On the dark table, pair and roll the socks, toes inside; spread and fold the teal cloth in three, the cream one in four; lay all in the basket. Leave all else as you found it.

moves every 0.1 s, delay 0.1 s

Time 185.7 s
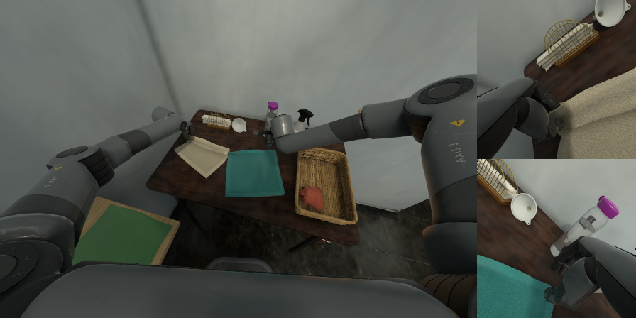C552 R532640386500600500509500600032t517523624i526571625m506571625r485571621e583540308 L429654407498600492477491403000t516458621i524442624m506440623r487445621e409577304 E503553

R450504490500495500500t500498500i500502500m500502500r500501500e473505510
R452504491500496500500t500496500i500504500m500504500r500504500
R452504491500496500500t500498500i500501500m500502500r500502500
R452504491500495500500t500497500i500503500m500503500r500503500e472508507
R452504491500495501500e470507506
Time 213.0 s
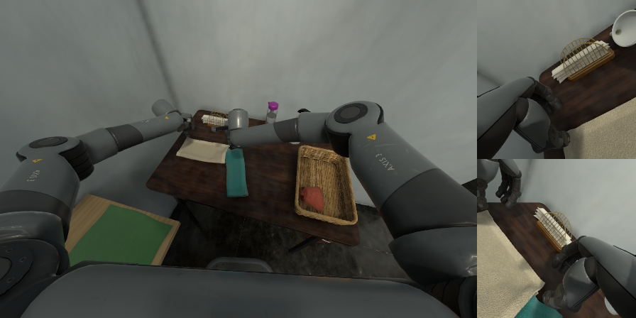C553 R488639392492600499488500599042t516518624i526576625m506576625r485576621e557556314 L431643409500600500492500400040t517482624i526426625m506425625r485425621e403568303 E503553

R534491477500502498500i500501500r500501500 L494498491500482500500e493500495
R534491478499502498500t500498500i500501500m500501500r500501500 L494498491500482500500e494499495
R534491478499502499500m500501500r500501500 L495497491500482500500
R534491478499502499500i500501500m500501500r500501500 L494498491500482500500
R534491478499502498500m500501500r500501500 L494498491500482500500
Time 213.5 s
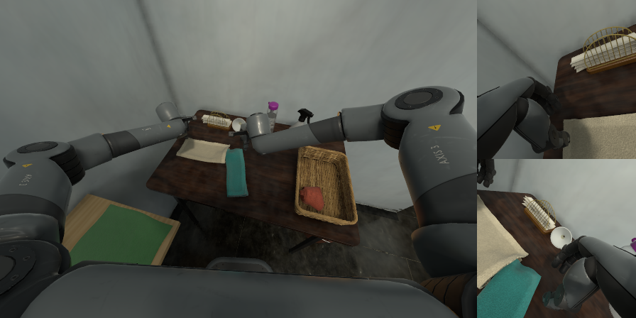C552 R507634380494600501492499600045t516516624i526577625m506577625r485577621e578546310 L428642404500600500527500404040t517482624i526425625m506425625r485425621e399569300 E503553

R534491478499502498500t501499500i500501500m500501500r500501500e528484485 L494498491500482500500
R534491478499502498500i500501500r500501500e528485483 L494498491499482500500
R533491478499502498500t500499500i500502500m500501500r500501500e529488480 L494498491499482500500
R534491478499502498500t500499500i500501500r500501500e528488478 L495498491500482500500
R533491479500502498500t500499500i500501500m500501500r500501500e526489477 L495498491500483501500r500499500
